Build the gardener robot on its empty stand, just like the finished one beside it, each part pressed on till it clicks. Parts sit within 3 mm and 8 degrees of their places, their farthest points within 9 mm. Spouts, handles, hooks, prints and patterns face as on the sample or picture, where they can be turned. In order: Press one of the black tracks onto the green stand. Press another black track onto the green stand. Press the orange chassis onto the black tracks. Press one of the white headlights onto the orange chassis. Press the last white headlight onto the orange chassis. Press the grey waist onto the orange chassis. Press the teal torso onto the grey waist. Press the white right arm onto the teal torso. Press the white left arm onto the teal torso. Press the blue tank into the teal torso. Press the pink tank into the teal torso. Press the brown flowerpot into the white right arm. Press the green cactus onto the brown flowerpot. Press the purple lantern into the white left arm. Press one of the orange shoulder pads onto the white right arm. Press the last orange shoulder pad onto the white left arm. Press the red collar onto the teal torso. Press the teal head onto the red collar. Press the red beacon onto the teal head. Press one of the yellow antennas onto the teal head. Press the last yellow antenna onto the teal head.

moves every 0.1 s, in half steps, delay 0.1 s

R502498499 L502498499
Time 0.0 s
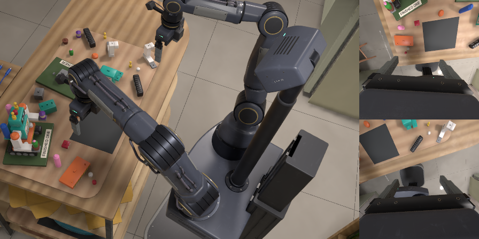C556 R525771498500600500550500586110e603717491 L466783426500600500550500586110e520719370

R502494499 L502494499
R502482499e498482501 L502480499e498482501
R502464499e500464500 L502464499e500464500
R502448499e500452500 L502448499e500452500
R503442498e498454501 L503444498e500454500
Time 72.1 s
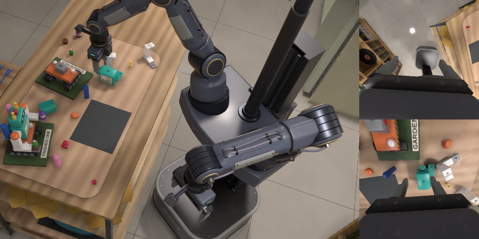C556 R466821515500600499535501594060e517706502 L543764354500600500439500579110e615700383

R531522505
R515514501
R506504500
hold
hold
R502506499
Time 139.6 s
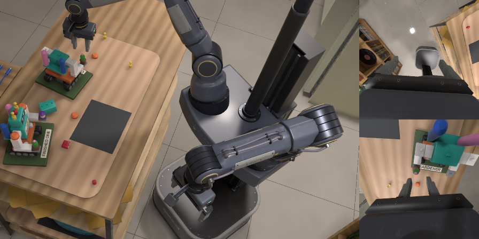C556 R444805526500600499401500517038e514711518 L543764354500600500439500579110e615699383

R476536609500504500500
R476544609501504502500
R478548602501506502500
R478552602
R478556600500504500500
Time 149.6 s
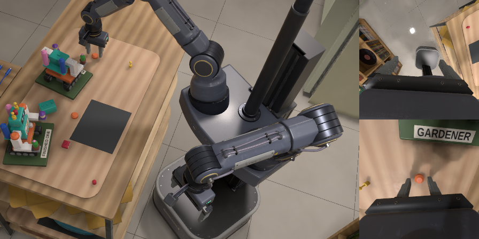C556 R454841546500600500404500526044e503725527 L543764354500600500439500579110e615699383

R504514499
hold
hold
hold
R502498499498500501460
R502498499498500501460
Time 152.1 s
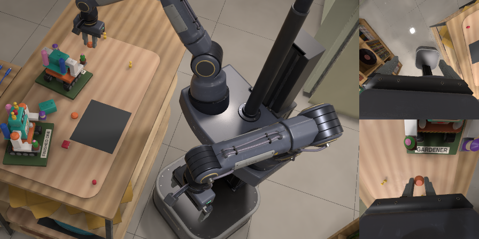C556 R450816537499600500405499531027e513712521 L543764354500600500439500579110e615699383

R473430416500506500500
R473442410498506501500
R470454409498506501500
R473472416500508500500
R476490428500506500500
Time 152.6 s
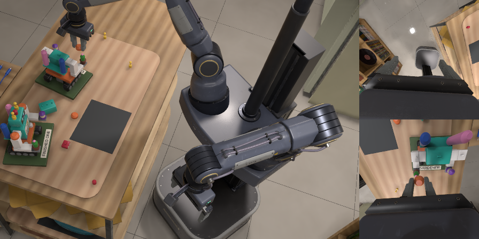C556 R443799515499600500407500537027e515709514 L543764354500600500439500579110e615699383

R486510450500506500500
R493520473
R499516490
hold
hold
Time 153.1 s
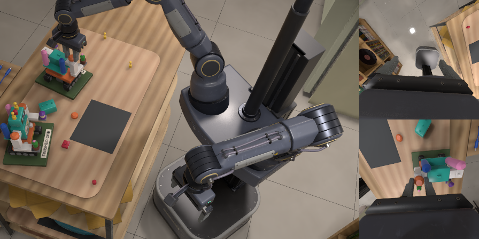C556 R439801504500600500409500541027e511711510 L543764354500600500439500579110e615699383

hold
R503504501
R503508501
R503512501
R503510501
R502510499
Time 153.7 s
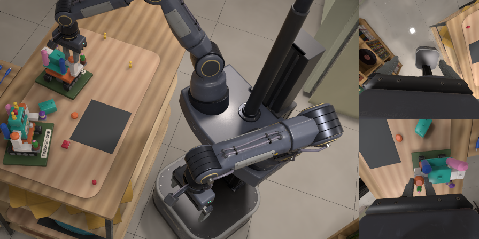C556 R439803504500600500409500541027e510711510 L543764354500600500439500579110e615699383

R502508499
hold
hold
R503508501
R502514499
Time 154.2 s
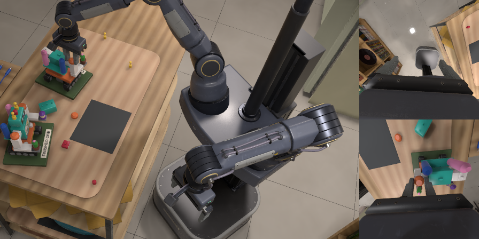C556 R439804504500600500409500541027e510712509 L543764354500600500439500579110e615699383

R502522499
R502528499
R503530501
hold
hold
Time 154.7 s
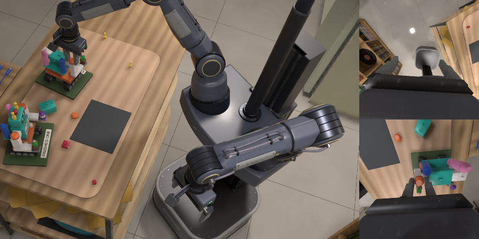C556 R439805504499600500409499541027e509712509 L543764354500600500439500579110e615699383

R503514501
R503500501499500498510
R502498499499500498507
hold
hold
hold
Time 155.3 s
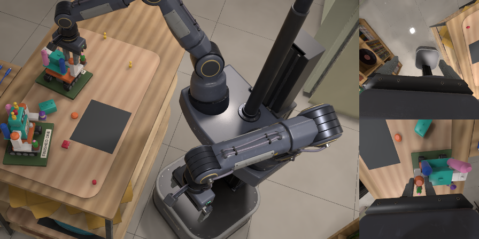C556 R439805504500600500409500541035e509712509 L543764354500600500439500579110e615699383

hold
R504494501500500500507
R504478501
R504458499
R502434493501498502500
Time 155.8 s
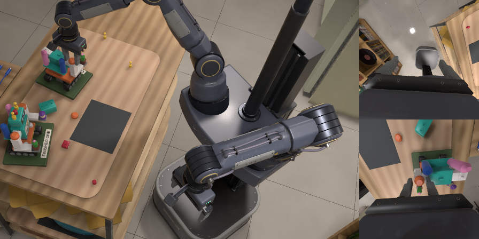C556 R439804504500600500409500541042e510712510 L543764354500600500439500579110e615699383

R504426480500496500500
R509448449500494500500
R513486422500492500500
R513528410500492500500
R512556414500492500500
